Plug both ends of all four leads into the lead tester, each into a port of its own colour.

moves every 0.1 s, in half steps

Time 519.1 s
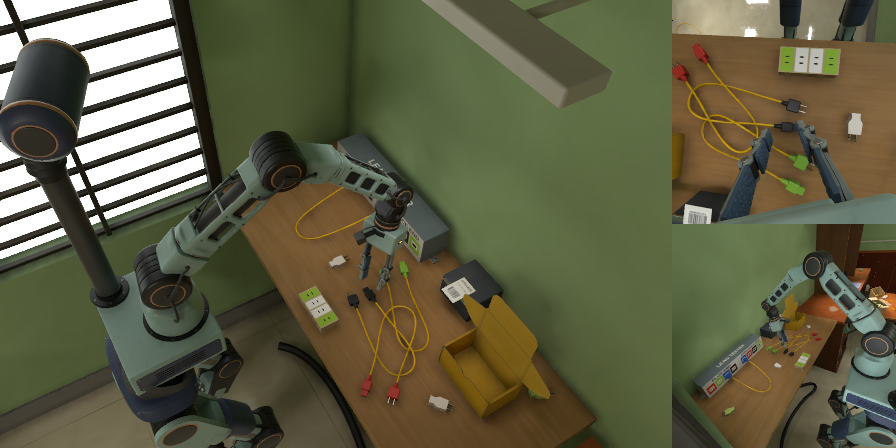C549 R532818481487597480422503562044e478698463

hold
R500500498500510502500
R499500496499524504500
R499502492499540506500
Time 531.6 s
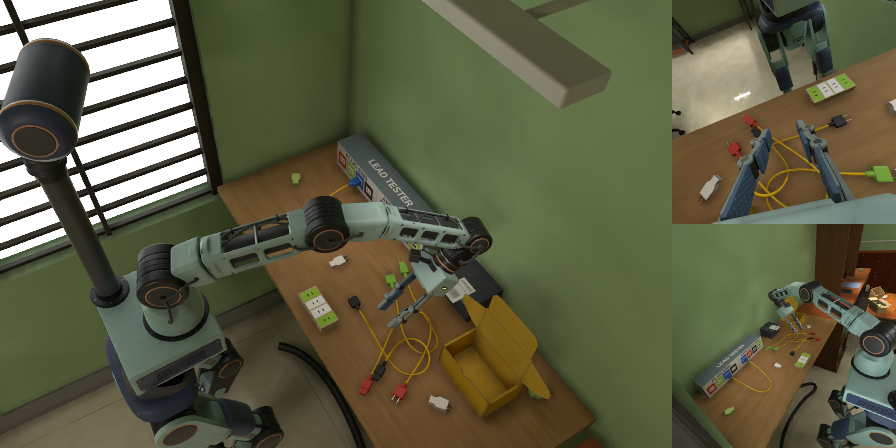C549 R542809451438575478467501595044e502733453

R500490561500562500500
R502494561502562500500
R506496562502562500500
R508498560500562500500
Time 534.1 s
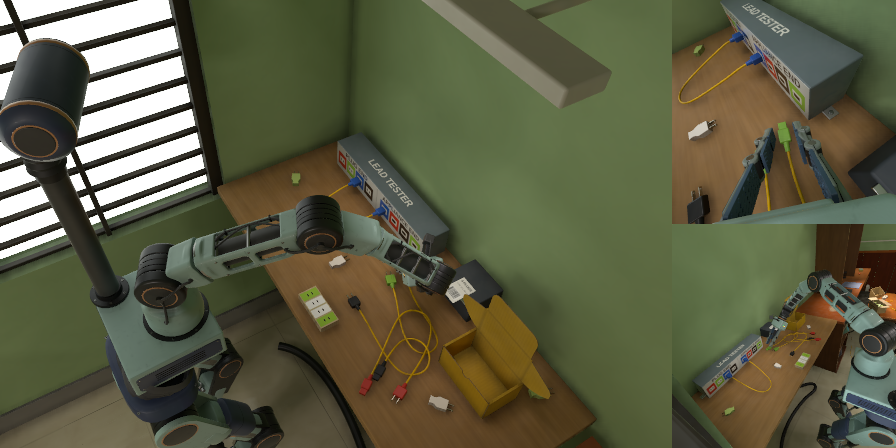C549 R557829499488574566598500519031e498721444

R498508500500498500500
R498508500
R498508500
R498508500500498502500
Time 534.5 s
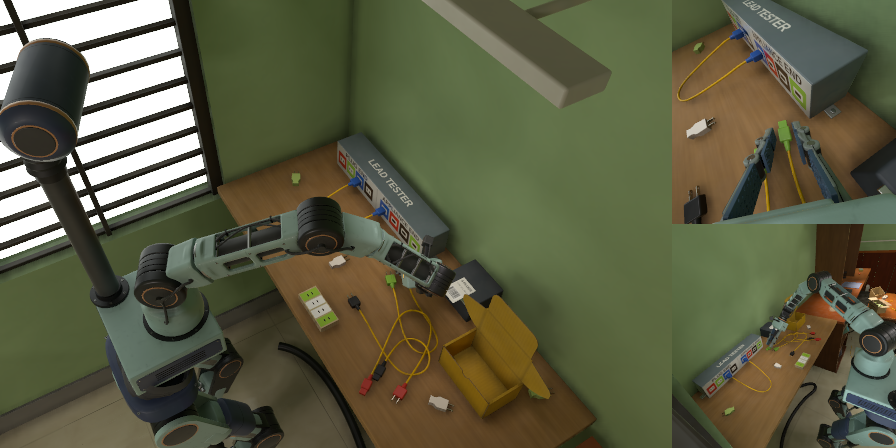C549 R557831499487574566598500520031e499722444

R498508500
R500510500
R500510500
R502512500
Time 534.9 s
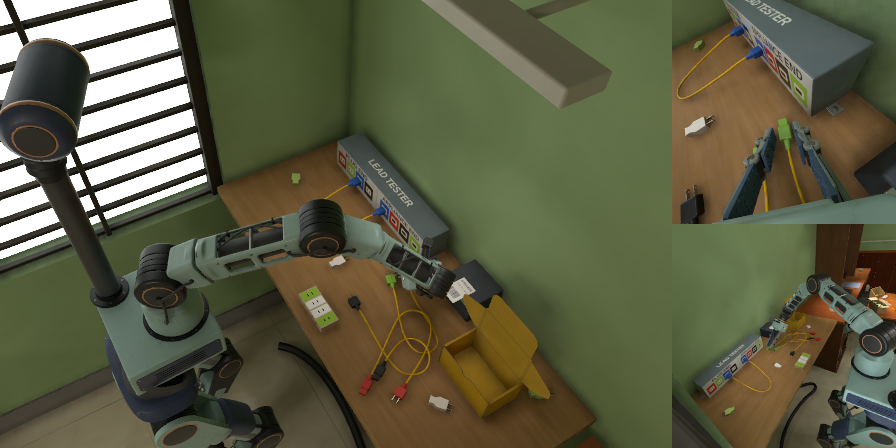C549 R556833499486574565598501521031e500724444

R502510500
R500508500
R498508500
R500508500
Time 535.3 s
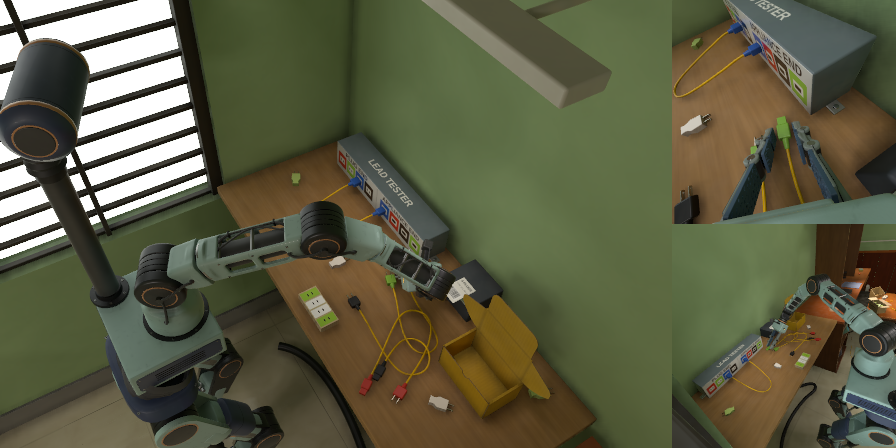C549 R556835499486574565598500521031e500726444

R500508500
R500506500
R500500500
hold
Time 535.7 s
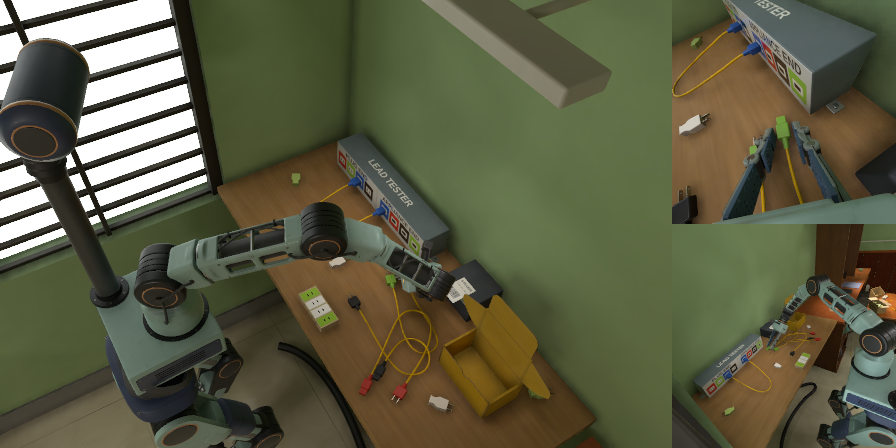C549 R557835499486574566598500521031e500726444

hold
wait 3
R498500500500500500469
hold
R500500500
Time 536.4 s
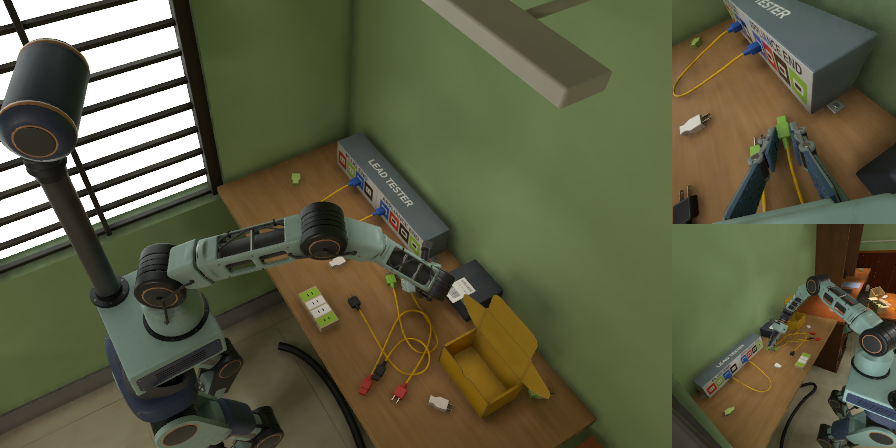C549 R556835499486574565598500521022e500726444

hold
hold
hold
R500498500
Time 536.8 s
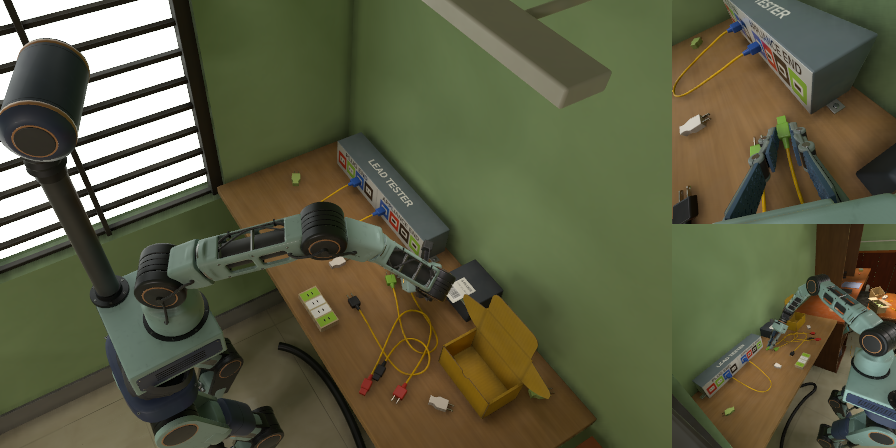C549 R556835499486574565598500521021e500726444

R500490500
R500482502498504500500
R497478506492510497500
R496478512487520494500
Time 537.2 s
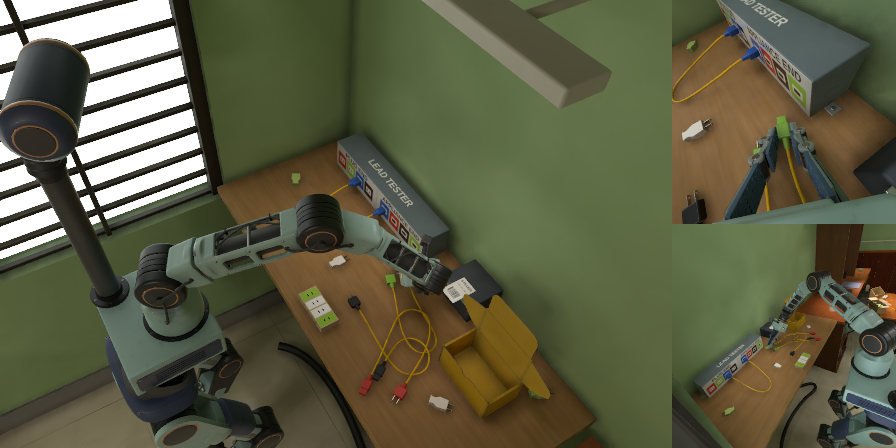C549 R556831500491577563599499515021e498721445

R493486515481532493500
R491492517477544490500
R489492516478552488500
R488488512482554487500
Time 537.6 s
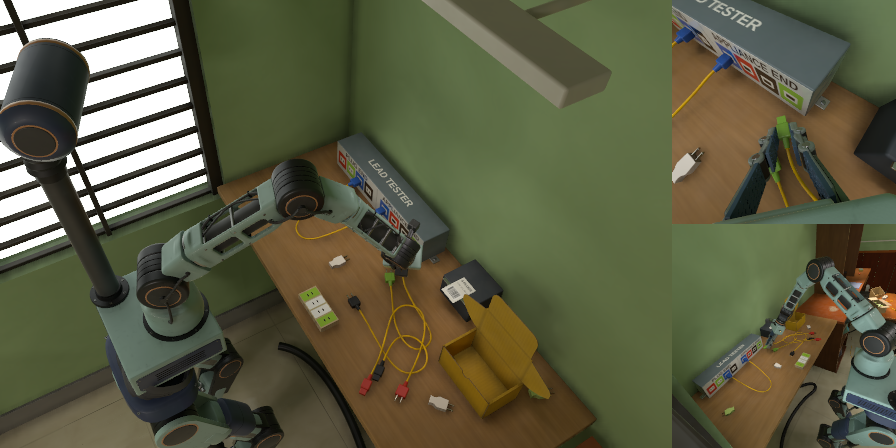C549 R554829503517585550598492481021e488705452

R488484510490558486500
R487488508496554487500
R486496502499540492500e515498409
R492494499502522498500e534524378
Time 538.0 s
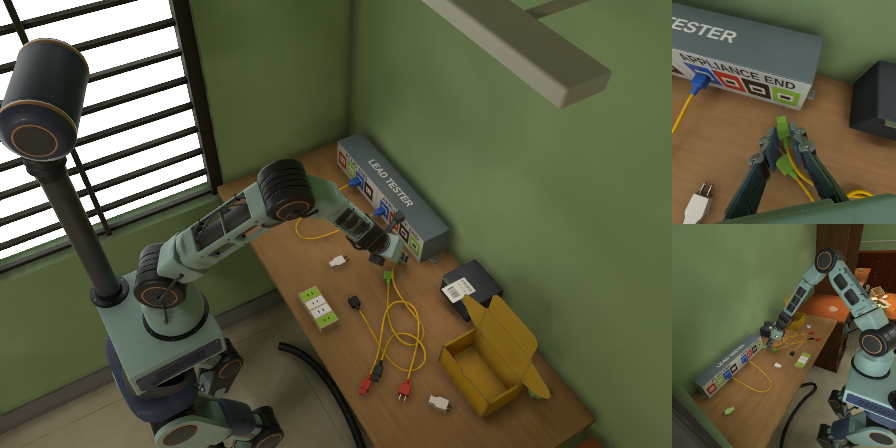C549 R551827505539584537584483449021e484698445

R502486500507516497500e529532395
R495488505507514497500e520530426
R499488508507516495500e515526448
R497492504507516497500e510520465
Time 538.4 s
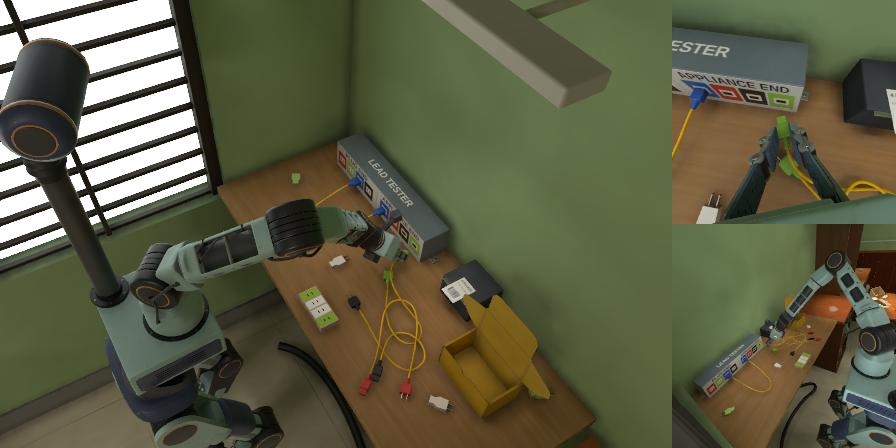C549 R550825505545582536578484439021e489704428

R495494503506516499500e508518473
R493492507514526498500
R488490514525540498500
R493494517527542498500
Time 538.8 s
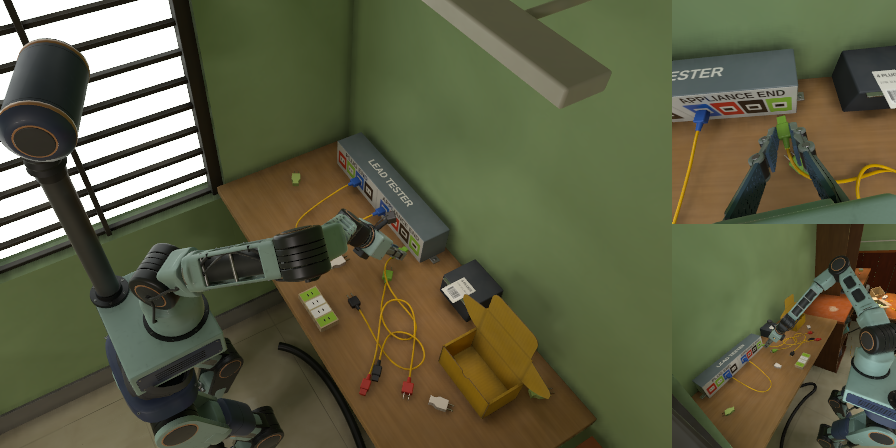C549 R548823507554577535561493421021e492712419

R501504518522530502500
R508512513514516502500
R509512510506506501500
R505508505
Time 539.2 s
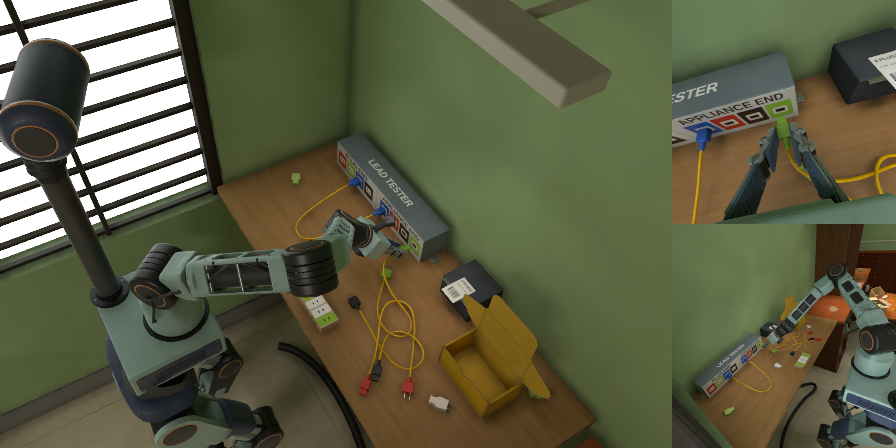C549 R550825510557574535552500414021e496720417

R502504502
hold
R500500500
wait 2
R511500506498502498500
